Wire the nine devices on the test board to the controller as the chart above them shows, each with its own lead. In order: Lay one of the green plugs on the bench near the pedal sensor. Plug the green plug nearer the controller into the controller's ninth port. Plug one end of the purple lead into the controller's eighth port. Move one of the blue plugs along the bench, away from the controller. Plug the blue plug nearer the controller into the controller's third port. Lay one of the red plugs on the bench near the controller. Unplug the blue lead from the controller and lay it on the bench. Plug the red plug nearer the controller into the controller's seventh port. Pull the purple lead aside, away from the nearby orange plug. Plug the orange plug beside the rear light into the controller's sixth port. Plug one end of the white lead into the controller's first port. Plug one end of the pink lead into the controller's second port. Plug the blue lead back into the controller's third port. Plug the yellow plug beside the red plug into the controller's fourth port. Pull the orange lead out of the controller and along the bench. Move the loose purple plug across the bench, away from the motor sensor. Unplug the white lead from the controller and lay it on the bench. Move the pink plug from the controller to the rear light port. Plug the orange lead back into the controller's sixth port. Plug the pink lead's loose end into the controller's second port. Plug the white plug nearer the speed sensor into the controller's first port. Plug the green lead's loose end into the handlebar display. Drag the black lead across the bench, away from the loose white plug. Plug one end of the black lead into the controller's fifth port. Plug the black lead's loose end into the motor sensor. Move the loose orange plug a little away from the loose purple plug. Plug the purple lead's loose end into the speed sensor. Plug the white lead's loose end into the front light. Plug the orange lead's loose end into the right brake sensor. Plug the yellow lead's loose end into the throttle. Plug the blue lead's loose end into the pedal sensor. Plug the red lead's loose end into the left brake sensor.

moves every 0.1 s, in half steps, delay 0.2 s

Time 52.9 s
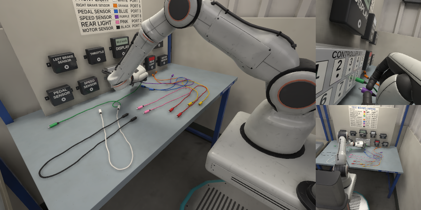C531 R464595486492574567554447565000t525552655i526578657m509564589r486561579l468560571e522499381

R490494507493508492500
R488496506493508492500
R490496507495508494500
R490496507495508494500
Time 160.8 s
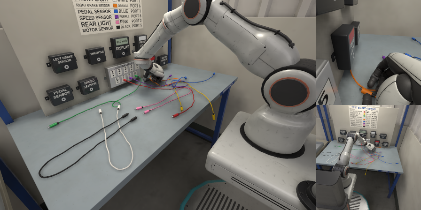C531 R485606514472586543583499555006t524547654i525587657m509561605r486557594l469555585e537499399

Rt500503500i500495500
Rt500504500i501495500
Rt500504500i501495500
Rt501502498i501497498
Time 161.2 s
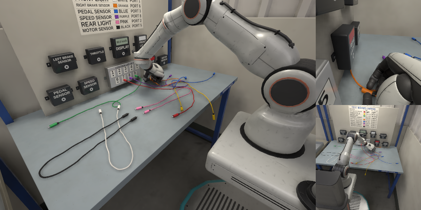C531 R485606514472586543583499555000t524550655i526580657m509561605r486557594l469555585e537499399

Rt501509495i501490494m500500497r500500497l501501497
Rt502516492i503484490m500499495r500500496l501501496
Rt503519491i504482490r500500496
Rt502515493i503486492m500500495r500500496l501501496
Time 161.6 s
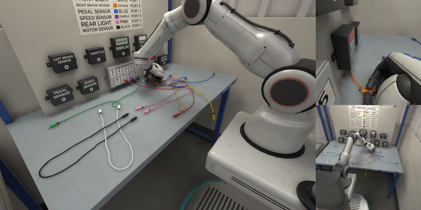C531 R485606514472586543583499555000t524551654i526578657m509561604r486557593l470556584e537499399

Rt502510496i502490495m500500495r500501496
Rm500500496r500501496l501501497
Rm500500496r500501496l500501497
Rm500500496r500501496l500501497
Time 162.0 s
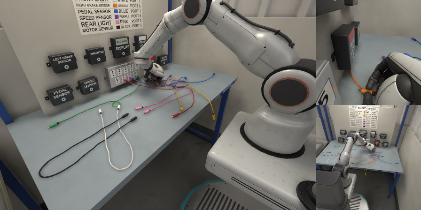C531 R485606514472586543583499555000t524552655i527578657m509561597r486558587l470557578e537499399

R501500498t501508496i501491495m500500496r500501496l500501497
R501502498t501507497i501493496m500501497r500501496l500501497
R501506498t501506497i501494497m500502498r499501497
R501508498m500502498r499502498
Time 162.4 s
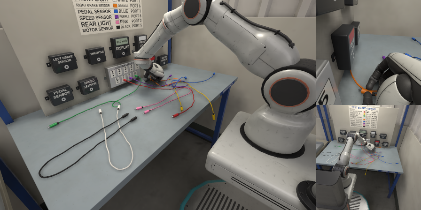C531 R485606514472586543583499555000t524551655i526578657m509561592r486559582l470558574e537499399

Ri501493497m500502498
Rt501507497
hold
hold
Rt502509496i502491496m500500501
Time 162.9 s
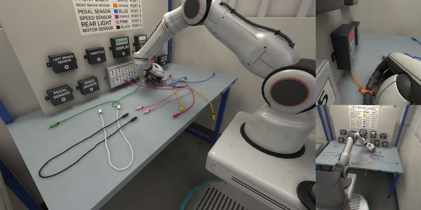C531 R485607514472585544583499555000t524551655i526578657m509564589r485561579l469559572e537499399

Rt502515493i503486492m500499502r500500501l501499501
Rt503521490i504481489
hold
Rm500501499r500501499l500501499
hold
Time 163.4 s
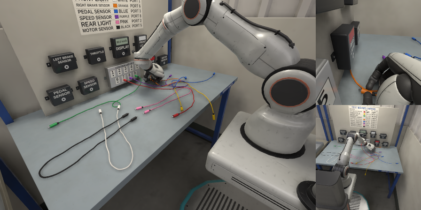C531 R485607514472585544583499555000t524551655i526578657m509563591r486560581l469558573e537499399

R501504498t503521489i504480488
R505496494
R510484490
R517466487
R521452485t503517491i503483490m500500499r500501499
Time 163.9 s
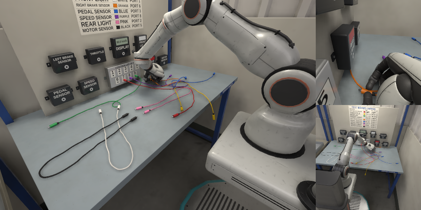C531 R486606513472586543583499555000t524552655i527578657m509564590r486561580l469560572e537499399

R520452483t502513494i502487493m500500498l500500499
R517458483t502511495i502489494
R512476491t502513494i503487493
R504492498i502488493
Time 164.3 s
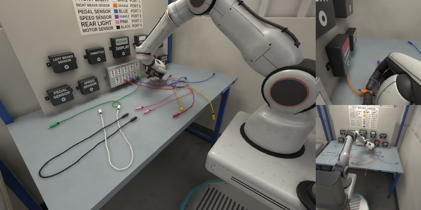C531 R490597510472585544583499556000t524552655i526578657m509564588r486562579l468560572e542489394

Ri502487493m500500501
Rt502510495i502490494
R502494497
R510480490l501500501
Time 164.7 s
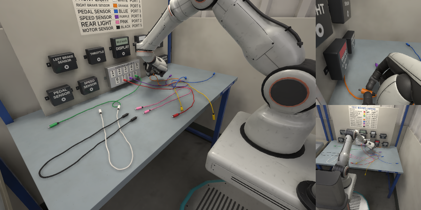C531 R491595509472586543583499555000t524552655i526578658m509564588r486562579l468560571e542489394

R519462481
R521440461502498497500
R516428442506494492500t501511495i501489494
R490436423512490484500
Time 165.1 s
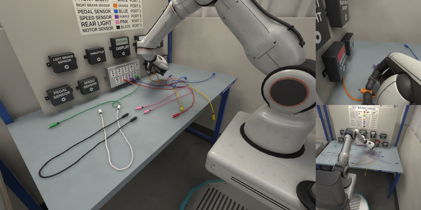C531 R493590506472585544583499556000t524552655i527578657m509564589r486562579l469560572e546482389

R463460415514488478500t502513494i502487493
R442480414517488478500t502515492i503485491
R430490413517488478500t503517491i504483490
R426498418517488478500t503519490i504482489
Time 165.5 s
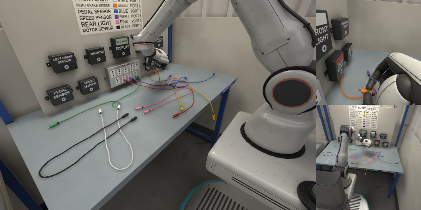C531 R491578492477585548578486561000t524552655i526578658m509564589r486562579l469560572e547475380

R426504422515488479500t503521489i504480487
R420512426517488480500
R417518431517488480500
R413534446515488479500
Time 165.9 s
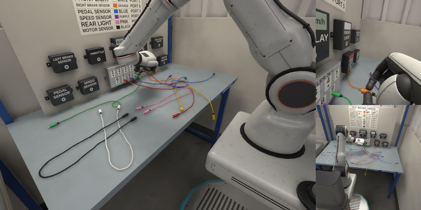C531 R476577475486581557569466565000t524552655i526578658m509564589r486562579l469560572e538478372

R415548467515488484500
R428560494510492490500
R445560514
R465546521
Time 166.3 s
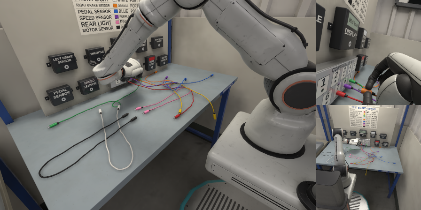C531 R457584464493576565557449565000t524552655i527578658m509564589r486562579l469560572e523490368

R480530517
R491512508
Rt503519490i502481488
R503498500t503517491i502483489
